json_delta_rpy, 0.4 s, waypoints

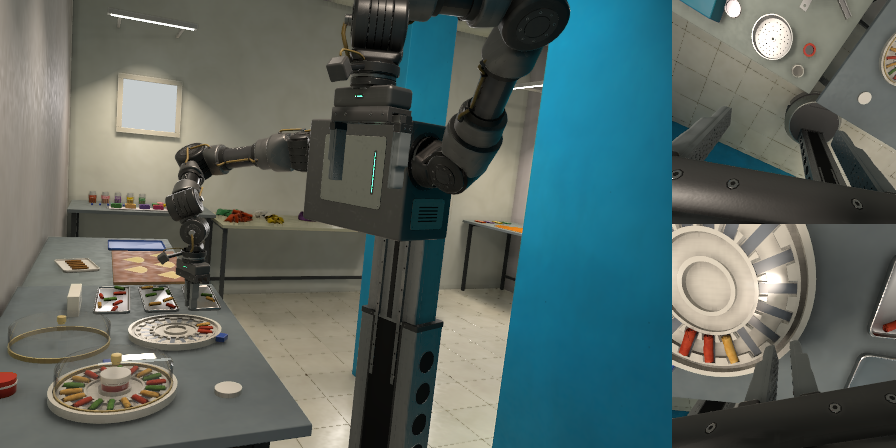R 334 -394 60, 0 0 -100, 5 -100 0, 15. L 488 404 486, 0 0 -100, 0 -100 0, 110. Base. Camera 1010 930 509, -67 -74 -13, -75 66 9

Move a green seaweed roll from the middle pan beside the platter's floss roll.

{"right": {"position": {"x": 0.4, "y": -154.3, "z": -0.6}, "rotation": {"roll": -0.3, "pitch": 0.0, "yaw": 6.3}, "grip": 0.18}, "left": {"position": {"x": 0.1, "y": -0.3, "z": 0.0}}}
